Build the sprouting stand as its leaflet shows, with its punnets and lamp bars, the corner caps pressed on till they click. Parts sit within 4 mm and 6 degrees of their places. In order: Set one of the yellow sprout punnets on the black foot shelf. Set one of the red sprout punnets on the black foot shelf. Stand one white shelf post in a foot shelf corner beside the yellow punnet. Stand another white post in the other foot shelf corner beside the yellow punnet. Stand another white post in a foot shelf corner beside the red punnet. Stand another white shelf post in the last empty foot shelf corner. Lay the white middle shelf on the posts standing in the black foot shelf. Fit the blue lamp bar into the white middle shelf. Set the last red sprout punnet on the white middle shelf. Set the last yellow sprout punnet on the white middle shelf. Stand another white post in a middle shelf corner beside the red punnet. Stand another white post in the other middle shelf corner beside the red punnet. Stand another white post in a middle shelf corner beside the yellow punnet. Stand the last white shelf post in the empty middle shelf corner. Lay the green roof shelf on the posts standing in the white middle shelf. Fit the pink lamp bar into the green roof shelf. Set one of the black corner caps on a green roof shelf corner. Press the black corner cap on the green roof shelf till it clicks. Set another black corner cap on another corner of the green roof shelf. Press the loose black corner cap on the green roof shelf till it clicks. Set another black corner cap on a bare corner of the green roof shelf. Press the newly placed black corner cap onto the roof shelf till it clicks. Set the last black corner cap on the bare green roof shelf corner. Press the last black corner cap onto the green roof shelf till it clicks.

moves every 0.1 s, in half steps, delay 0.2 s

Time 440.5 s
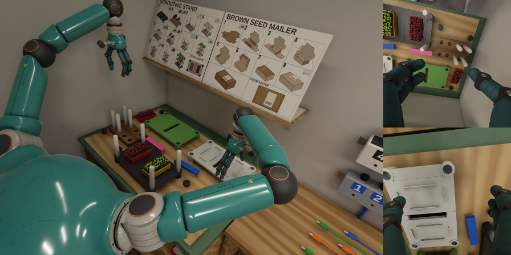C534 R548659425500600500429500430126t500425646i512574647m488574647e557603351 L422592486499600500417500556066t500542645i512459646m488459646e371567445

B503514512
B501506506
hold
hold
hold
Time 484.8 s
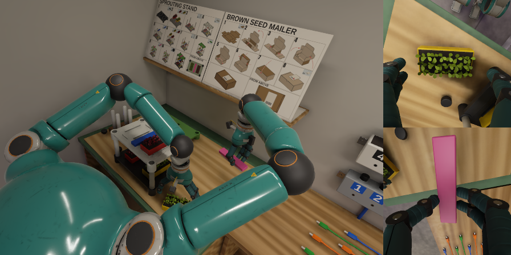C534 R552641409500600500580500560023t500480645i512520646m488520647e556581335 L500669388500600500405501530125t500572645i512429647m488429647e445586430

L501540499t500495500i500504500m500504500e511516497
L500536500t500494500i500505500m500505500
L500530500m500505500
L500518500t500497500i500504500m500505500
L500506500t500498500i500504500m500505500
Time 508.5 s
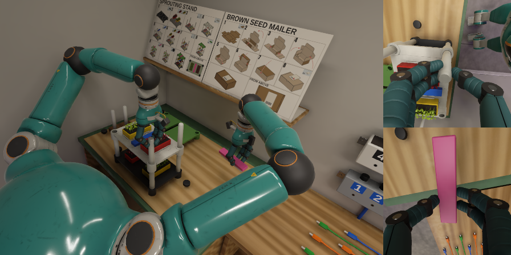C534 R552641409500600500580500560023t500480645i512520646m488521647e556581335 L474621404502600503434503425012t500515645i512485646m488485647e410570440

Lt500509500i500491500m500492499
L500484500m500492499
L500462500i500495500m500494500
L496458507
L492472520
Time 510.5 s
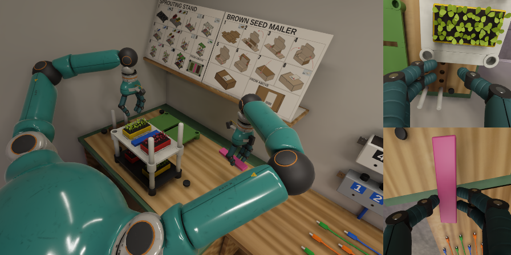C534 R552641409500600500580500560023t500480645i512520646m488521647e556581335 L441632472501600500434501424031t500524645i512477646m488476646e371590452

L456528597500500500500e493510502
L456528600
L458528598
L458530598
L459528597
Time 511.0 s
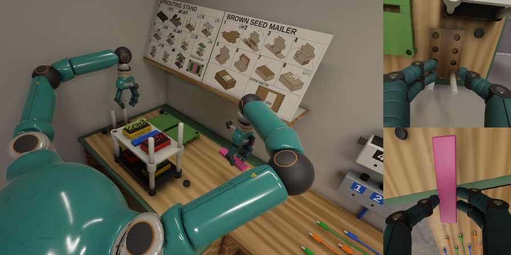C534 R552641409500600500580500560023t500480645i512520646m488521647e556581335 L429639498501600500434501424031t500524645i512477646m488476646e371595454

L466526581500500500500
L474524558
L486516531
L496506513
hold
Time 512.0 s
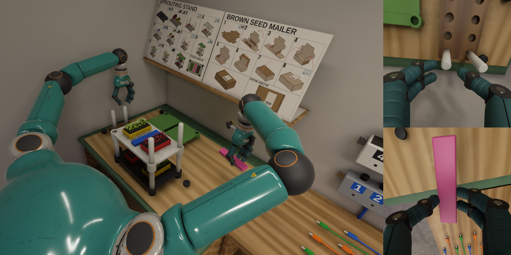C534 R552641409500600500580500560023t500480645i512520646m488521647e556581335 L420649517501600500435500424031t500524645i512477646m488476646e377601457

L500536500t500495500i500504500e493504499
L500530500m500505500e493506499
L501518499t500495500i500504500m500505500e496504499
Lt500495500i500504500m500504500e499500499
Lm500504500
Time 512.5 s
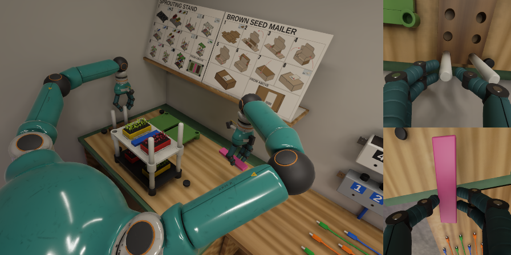C534 R552641409500600500580500560023t500480645i512520646m488521647e556581335 L420658517501600500435501424021t500519645i512481646m488481646e375603457

Lt500495500i500504500m500505500
Lt500495500i500504500
Lt500501500m500499500
Lt500501500i500504501m500499500
L499498501i500504501
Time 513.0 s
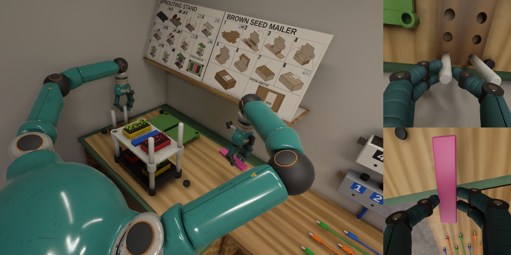C534 R552641409500600500580500560023t500480645i512520646m488521647e556581335 L420658517501600500435501424013t500515646i512486646m488484647e375603457

L499478501i500505500
L501458499t500497499i500502499m500503499
L510448487t500492497i500504497m500506498
L518446473t500491497i500504498m500507498
L530442454t500491497i500505498
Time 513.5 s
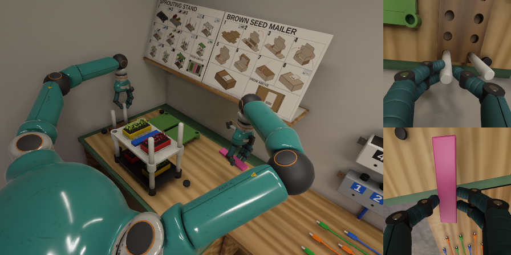C534 R552641409500600500580500560023t500480645i512520646m488521647e556581335 L421651516501600500435501424011t500515645i512489647m488484646e376600457

L540438441t500491496i500506497m500508497
L546434436t500490496i500508497m500510497
L546436436
L547436434t500489495m500511496
L547436434e518466490
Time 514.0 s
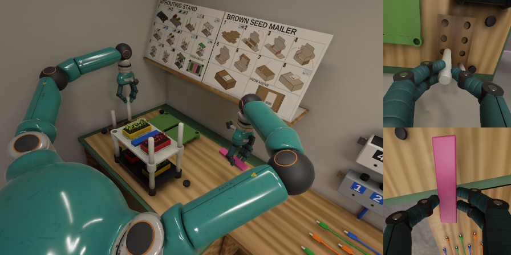C534 R552641409500600500580500560023t500480645i512520646m488521647e556581335 L431634501501600500435501424009t500513645i512490646m488484647e376594454

L546436436
L546434433t500488495i500508497m500511496
L546434433
L546438436500500500500e532460484
L540452444m500512496e527458481
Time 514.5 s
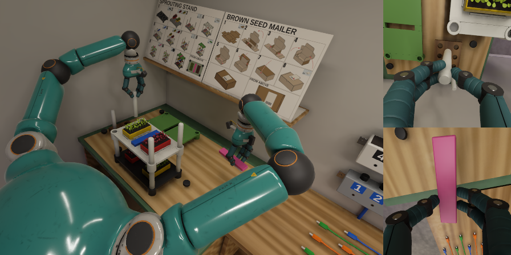C534 R552641409500600499580500560023t500480645i512520646m488521647e556581335 L444616483501600500435501424009t500513645i512490646m488485647e382585452

L532468456e521470484
L519496471t500487494i500509496m500512495
L510520484m500513495
L503518494
Lt500486494
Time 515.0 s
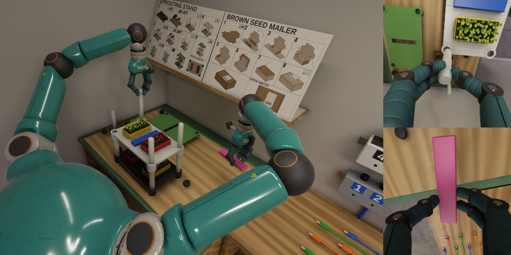C534 R552641409500600500580500560023t500480645i512520646m488521647e556581335 L452611473501600500435501424008t500513645i512490646m488485646e386579449

hold
Li500509496m500514494
L501502501t500485493i500510496
L500506500506500500500
L501512499513500501500
L500518497
L499524499
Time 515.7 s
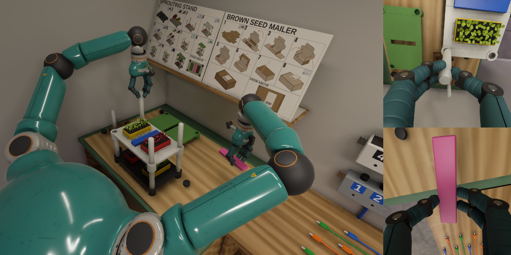C534 R552641409500600500580500560023t500480645i512520646m488521647e556581335 L452613473501600503435503424008t500513645i512490646m488485646e385580450

L500526500
L500524500
L500524500
L500522500
L500514500
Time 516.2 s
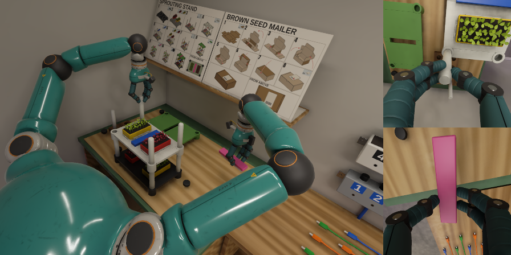C534 R552641409500600500580500560023t500480645i512520646m488521647e556581335 L452619473501600505435505425008t500513645i512490646m488485646e384582451

hold
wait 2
L499502501t500492497i500505498m500508497
Lt500501500i500501500m500501500
L500500500t500502500i500498500m500499500
Lt500503500i500497500m500497500
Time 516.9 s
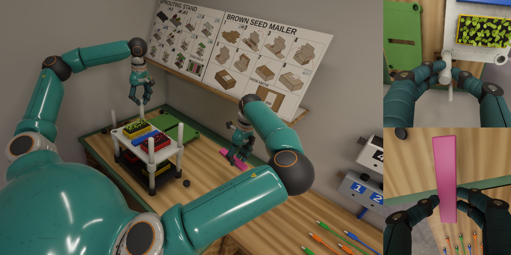C534 R552641409500600500580500560023t500480645i512520646m488521647e556581335 L452621473501600505435505425009t500514645i512490646m488484646e383583451

Lt500503500i500496500m500496500
L500496500t500508500i500489500m500492500
L500476500t500508500i500488500m500492500
L500456500m500496500
L497446503i500495501
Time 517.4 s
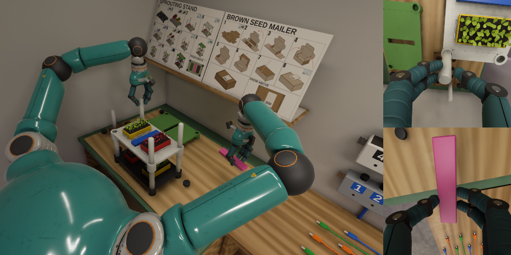C534 R552641409500600500580500560023t500480645i512520646m488521647e556581335 L452619473501600505435504424025t500521645i512481646m488477646e384582451

L492452506e508476489
L478476517
L459508530
L443536545497498500500t500501501
L434548550
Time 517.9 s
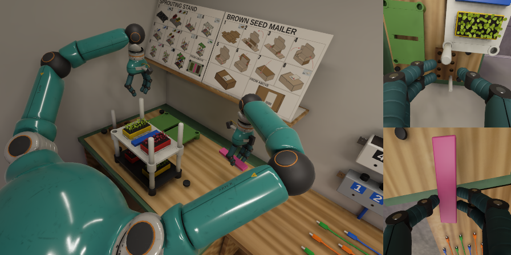C534 R552641409500600500580500560023t500480645i512520646m488521647e556581335 L447611476501600505435504425031t500524645i512476647m488476646e382580449

L430552552497500500500
L429552551497500500500
L429552553497498500500e452524498
L429554553e456522496
L431552553497500500500e463522498
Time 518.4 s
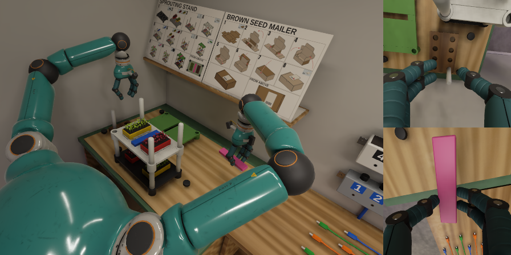C534 R552641409500600500580500560023t500480645i512520646m488521647e556581335 L428625490501600502435502424032t500525646i512476647m488476646e368588450

L430554552497500500500
L436556549497500500500
L443558542
L462552527
L483544512500500500500
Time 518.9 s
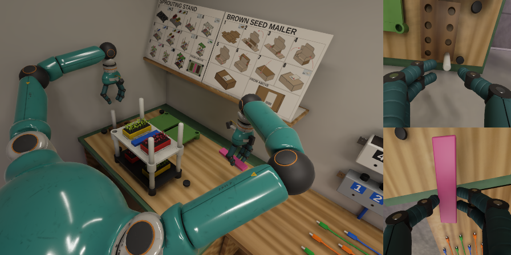C534 R552641409500600500580500560023t500480645i512520646m488521647e556581335 L410640503501600500436500424032t500525646i512476647m488476646e360594450

L496526504
hold
hold
L501500499
L501502499
L500516500
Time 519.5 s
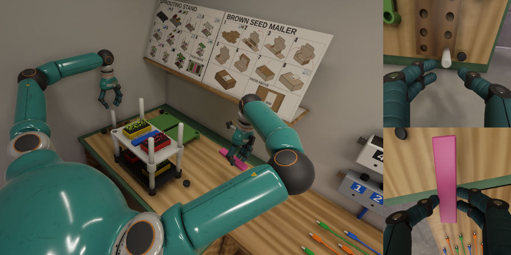C534 R552641409500600500580500560023t500480645i512520646m488521647e556581335 L408646504501600500436500424032t500525646i512476647m488476646e358596450

L499532499
L499540499
L500540500t500495500i500504500m500504500
L501538499t500494500i500505500m500505500
L501532499t500494500i500505500
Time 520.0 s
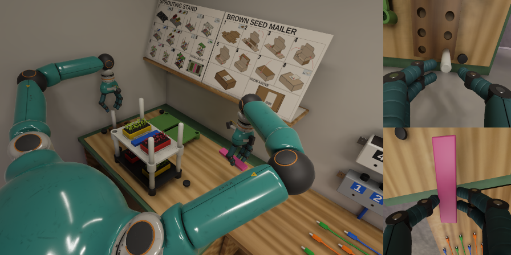C534 R552641409500600500580500560023t500480645i512520646m488521647e556581335 L408653504501600500436500424032t500525646i512476647m488476646e357599450

L500516500t500494500i500505500m500505500
Lt500494500i500505500m500505500
L500500500t500494500i500505500m500505500
Lt500494500i500505500m500505500
Lt500499500i500505500m500501500
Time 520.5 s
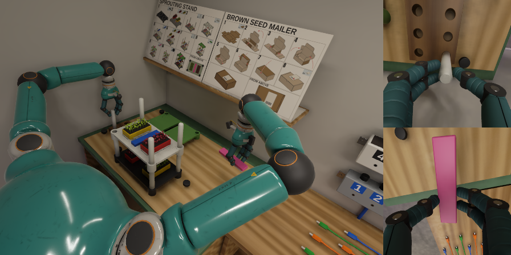C534 R552641409500600500580500560023t500480645i512520646m488521647e556581335 L408658504501600500436500424015t500516646i512483647m488483647e357600450

Lt500498499i500501500
Lt500492496i500505498m500506498
L500498500t500485493i500509496m500510496
L500478500t500486494
L501452499m500510496e504482496
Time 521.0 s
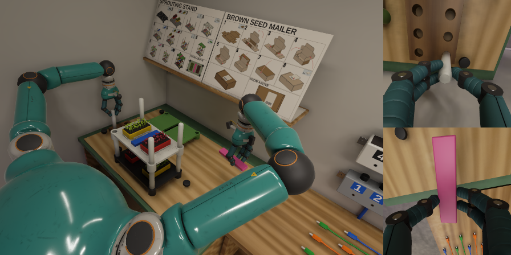C534 R552641409500600500580500560023t500480645i512520646m488521647e556581335 L408658504501600500436500424010t500513645i512486647m488484647e357600450

L503436491t500488495e504474493
L505428480
L512432456
L522438432
L527440418
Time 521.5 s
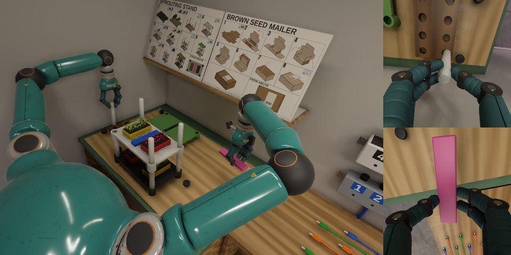C534 R552641409500600500580500560023t500480645i512520646m488521647e556581335 L410642499501600500436501424009t500512645i512487646m488485646e357595448

L527440415i500509496m500511496
L528440413t500486494i500510496m500512495
L528440413t500484493i500512495m500514495
L528442413
L528442413
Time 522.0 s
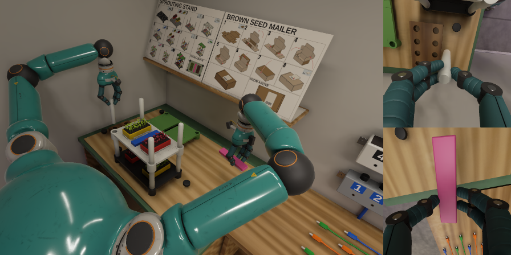C534 R552641409500600500580500560023t500480645i512520646m488521647e556581335 L418626476501600500435501424009t500512645i512487646m488485646e354590445

L529442416m500514494e517470494
L529444416e520466494
L526452422
L522468437
L514498460
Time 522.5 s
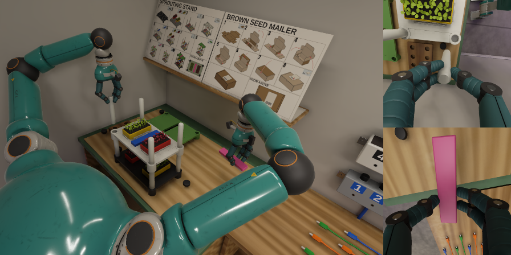C534 R552641409500600500580500560023t500480645i512520646m488521647e556581335 L426611454501600500435501424009t500512645i512487646m488485646e358582444

L507520479
L501518493
hold
L500502500
hold
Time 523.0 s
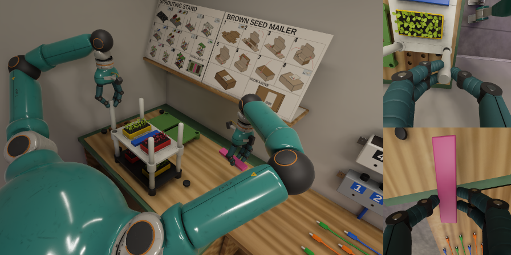C534 R552641409500600500580500560023t500480645i512520646m488521647e556581335 L428612448501600499435500424009t500512645i512487646m488485646e359582444

hold
L500506497504500499500
L500512494507500498500
L500518494
L501524499
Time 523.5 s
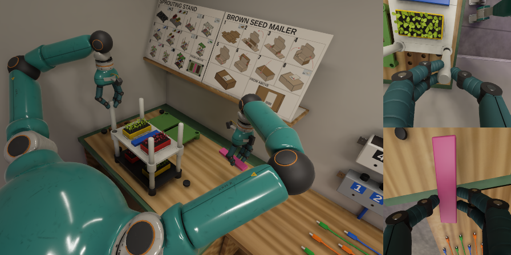C534 R552641409500600500580500560023t500480645i512520646m488521647e556581335 L428614447502600502435503424009t500512645i512487646m488485646e358582444

L500526500
L499524501
L499524501
L500522500
L501512499
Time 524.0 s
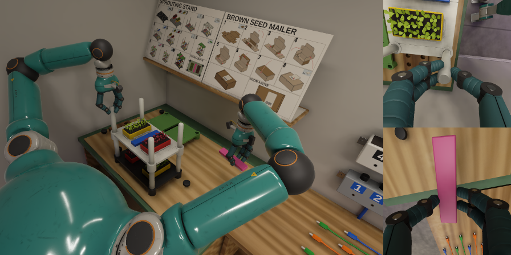C534 R552641409500600500580500560023t500480645i512520646m488521647e556581335 L428620447502600502436503424009t500512645i512487646m488485646e357585444

L500504500
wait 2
L500502500t500492497i500506498m500508498
Lt500501500i500501500m500501500
L500500500t500502500i500498500m500499500
Lt500503500i500497500m500497500
L500500500t500503500i500496500m500496500
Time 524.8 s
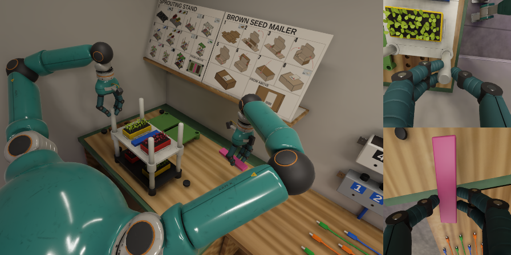C534 R552641409500600500580500560023t500480645i512520646m488521647e556581335 L428621447502600502435503424012t500514645i512487646m488484647e356585444

L500496500t500509500i500491500m500492500
L500476500t500509500i500491500m500492500
L500456500t500504500i500496500m500498500
L503444503t500509500i500491500m500492500e515478496
L510442510500498500500t500516500i500485500m500485500e523476497
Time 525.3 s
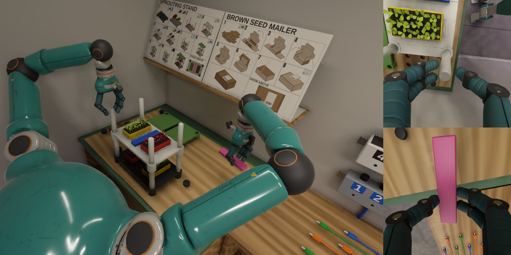C534 R552641409500600500580500560023t500480645i512520646m488521647e556581335 L428617447502600502435503424029t500523645i512478646m488476647e358584444

L527458529500496500500t500524500i500477500m500477500e537480505
L545478549499494501500t500527500i500473500m500473500e553486512
L559492566499492501500t500527500i500471500m500471500e565488516
L565496574499490501500t500528500i500471500m500476500e574490516
L566496575499490501500t500521500i500477499m500480499
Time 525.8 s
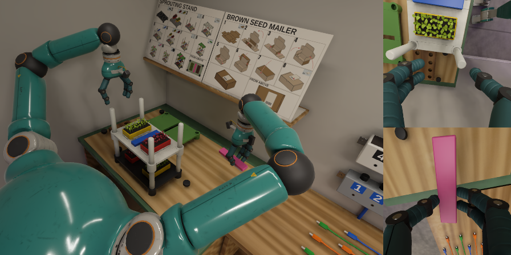C534 R552641409500600499580500560023t500480645i512520646m488521647e556581335 L437607457502600501439502421087t500552646i512449647m488448647e369579446

L565498571500492503500t500512500i500486499m500487499
L553500557501494501500t500506499
L536500541501494499500
L517500522m500499500
hold
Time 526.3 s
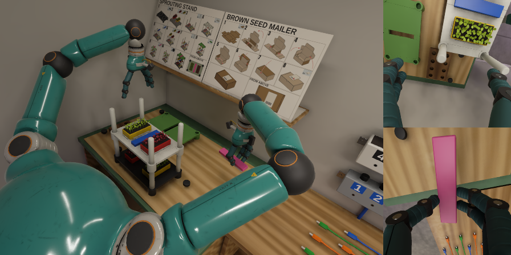C534 R552641409500600500580500560023t500480645i512520646m488521647e556581335 L451606474500600500445500417126t500574646i512426646m488426646e388578449

hold
hold
B500502498
B501507494
B501514488
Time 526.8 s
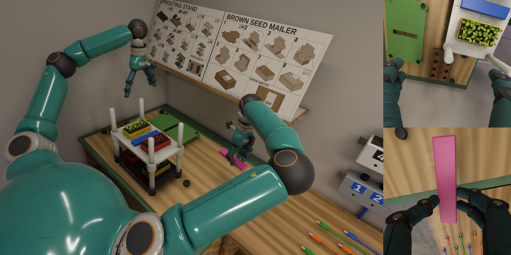C534 R552641409500600500580500560023t500480645i512520646m488521647e556581335 L452606475500600500445500416126t500575645i512426646m488426646e389578449

B502521482
B503527477
B504531474
B504533472
B503533472
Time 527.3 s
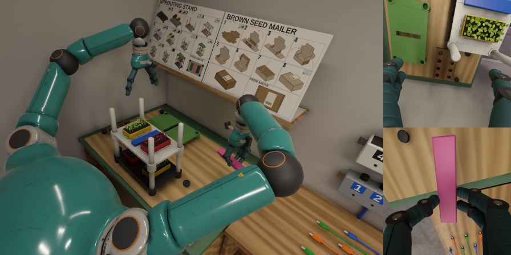C534 R548641408500600500584500554023t500480645i512520646m488521647e547581334 L453606480500600500439501420126t500575645i512426646m488426646e389578459

B503531473
B503527477
B502521481
B502515486
B501508492
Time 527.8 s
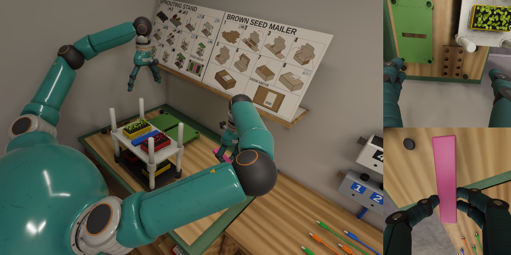C534 R543641407500600499589500546023t500480645i512520646m488521647e535581333 L455607488501600500432500426126t500575645i512426646m488426646e389578472

hold
hold
hold
hold
hold
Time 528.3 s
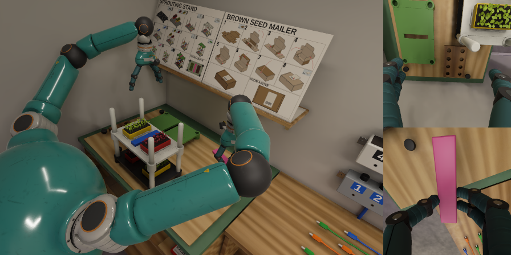C534 R543641406500600500589500545023t500480645i512520646m488521647e534581332 L456606488500600500431500427126t500575645i512426646m488426646e389578474

hold
hold
hold
Le496488493
Le491476486
Le491470483
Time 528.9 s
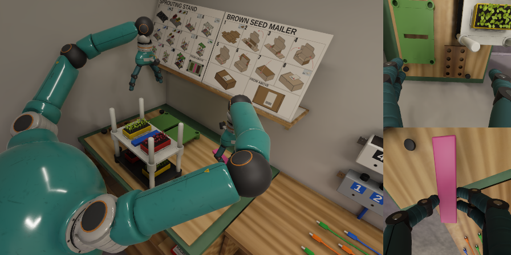C534 R542641406500600499589500545023t500480645i512520646m488521647e534581332 L456607489501600500431501427126t500575645i512426646m488426646e389577473

Le493470482
Le494470480
Le495472479
Le497472477
Le497472477
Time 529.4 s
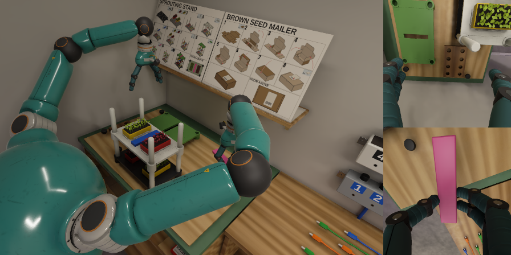C534 R542641406500600499589500545023t500480645i512520646m488521647e534581332 L456607489501600500431501428126t500575645i512426646m488426646e387569468

Le500472477
hold
L499500501
L499500501
hold
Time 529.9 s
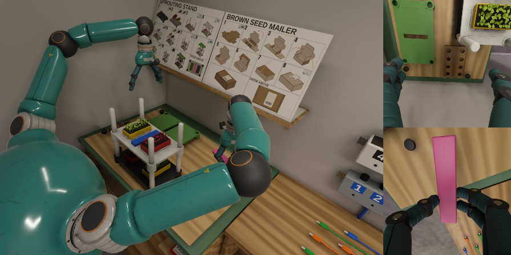C534 R543641406500600500589500545023t500480645i512520646m488521647e534581332 L456606488501600500431501428126t500575645i512426646m488426646e387564464

hold
L497524511
L495552523e489534531
L491578535e482550541
L486592543500498500500
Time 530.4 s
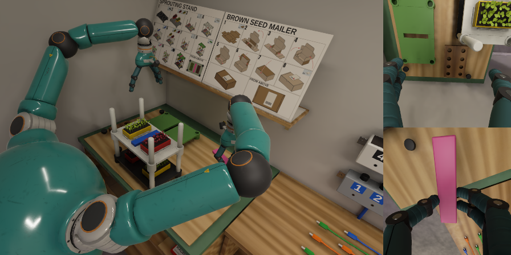C534 R543641406500600500589500545023t500480645i512520646m488521647e534581332 L455612491501600500431501428126t500575645i512426646m488426646e386568467

L487600545
L488600544
L488602544499500499500e492538523
L488602541e493534518
L491598535
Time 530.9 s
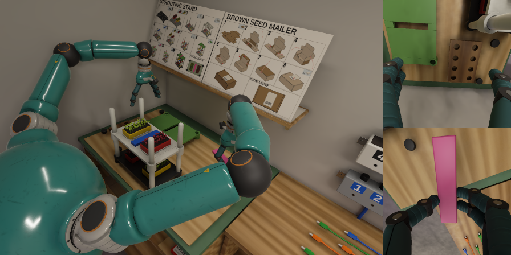C534 R542641406500600500589500545023t500480645i512520646m488521647e534581332 L451638503500600500432500427126t500575645i512426646m488426646e382579476

L492598528
L493600521
L496594516e507532513
L497578509e513524510
L500558503
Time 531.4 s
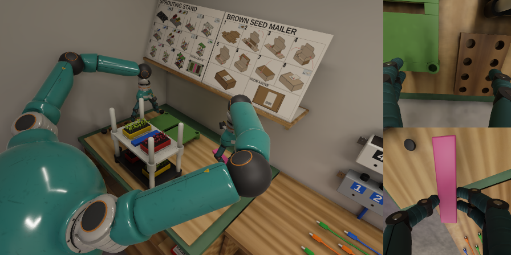C534 R542641406500600500589500545023t500480645i512520646m488521647e534581332 L449665510500600500432500427126t500575645i512426646m488426646e383590480

L500532500
hold
hold
hold
hold
hold
